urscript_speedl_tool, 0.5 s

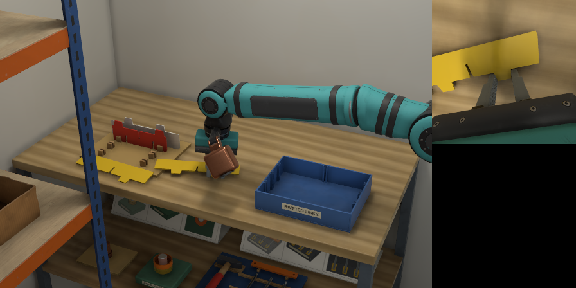R -17 927 1520, -4 100 3, 99 4 -9, 27. Camera 944, -1 48 88, 100 2 0

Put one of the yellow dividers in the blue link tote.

speedl(in_tool([0.004, 0.000, -0.018, 0.00, 0.00, 0.00]), a=5)
rq_move(254)
